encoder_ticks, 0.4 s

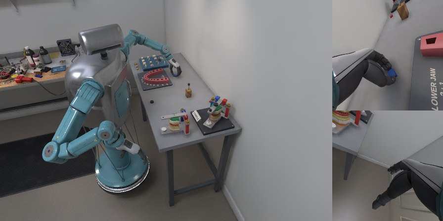R joints -26 47 44 144 58 -87 19, 318 -395 112, -9 0 -100, 100 0 -9, 96, tips 15 -12 123, 21 106 124, 4 106 125. L joints 94 96 -115 82 133 -35 -62, 389 587 22, 0 0 -100, -94 33 0, 30, tips 16 -27 124, 23 -71 125, 6 -72 125. Torso joints 267. Base. Camera 621 -992 963, -15 75 -65, 98 17 -4
1752,2587,2551,3687,2710,1062,2259,96,15,-12,123,21,106,124,4,106,125,3113,3139,742,2979,3561,1653,1346,30,16,-27,124,23,-71,125,6,-72,125,267,0,0,2048

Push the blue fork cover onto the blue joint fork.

1752,2588,2550,3687,2710,1062,2260,96,15,-12,123,21,106,124,4,106,125,3108,3128,724,2968,3594,1668,1318,35,15,-23,124,23,-71,125,6,-70,125,267,0,0,2048
